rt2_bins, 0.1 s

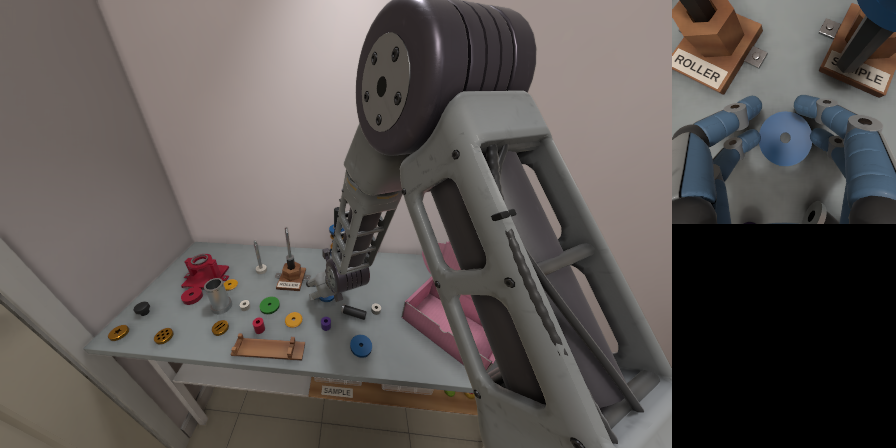R 822 279 813, 54 29 -79, 46 -89 0, 28, tips 19 -27 146, 18 17 145, -18 34 147, -18 -32 147. Base. Camera 317 198 1360, 85 8 -52, 9 -100 0

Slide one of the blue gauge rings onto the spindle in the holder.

0 130 131 141 128 128 128 200 128 128 128 128 128 128 128 128 128 128 128 128 128 128 128
